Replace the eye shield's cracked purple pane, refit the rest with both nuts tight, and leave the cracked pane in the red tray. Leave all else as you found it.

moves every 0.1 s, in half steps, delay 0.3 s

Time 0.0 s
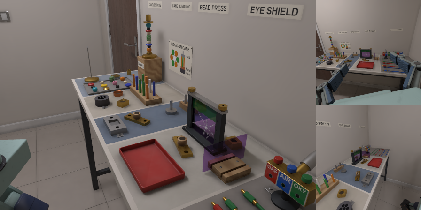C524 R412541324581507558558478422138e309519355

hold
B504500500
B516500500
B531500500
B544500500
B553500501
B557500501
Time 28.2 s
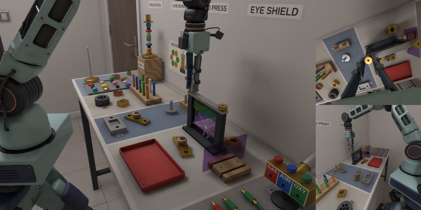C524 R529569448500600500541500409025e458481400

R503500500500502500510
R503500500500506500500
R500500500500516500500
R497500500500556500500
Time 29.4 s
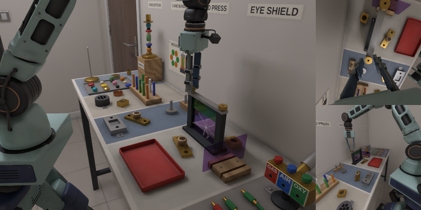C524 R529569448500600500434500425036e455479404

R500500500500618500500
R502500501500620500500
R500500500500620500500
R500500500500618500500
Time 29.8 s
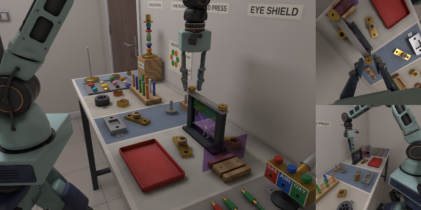C524 R529569448500600500400500504036e453479409

R500500500500620500500
R500500500500620500500
R500500500500620500500
R500500500500620500500
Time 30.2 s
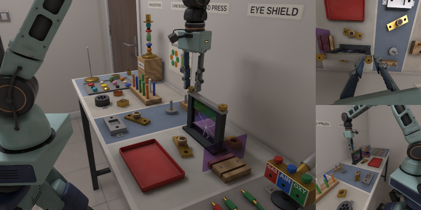C524 R529569448500600500441500581036e451478413

R500500500500620500500
R500500500500618500500
R500500500500618500500
R500500500500620500500
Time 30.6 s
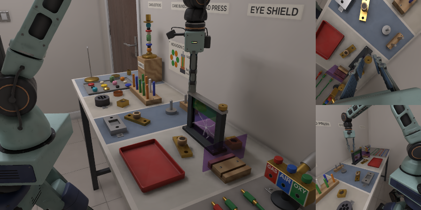C524 R529569448500600500526500596036e450478417

R500502500500620500500
R500500500501618498500
R500500500500610500464
R500500500500564500500
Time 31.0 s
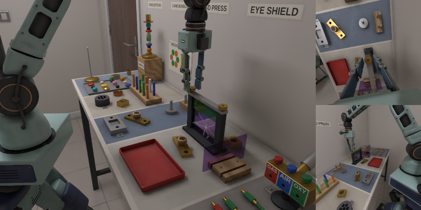C524 R529569448500600500592500540036e448479421

R500500500500510500500
R498500499500448500500
R501498498500402500500
R501498498500384500500
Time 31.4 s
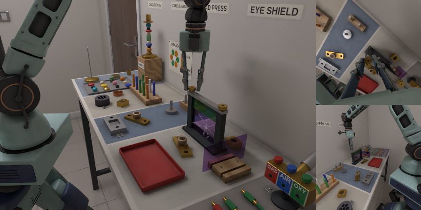C524 R529569448500600500598500480026e447479424

R501498498500382500500
R501498498500380500500
R501498498501380498500
R503500500500380500500
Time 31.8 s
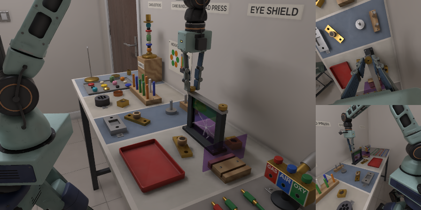C524 R529569448500600500588500548025e448479422

R503500500500380500500
R503500500500380500500
R503500500500380500500
R503500500500382500500
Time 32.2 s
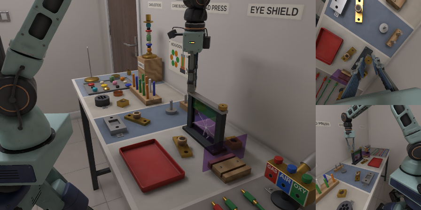C524 R529569448500600500517500598025e450478417

R503500500501380498500
R503500500500380500500
R502500501500382500500
R502500501500380500500
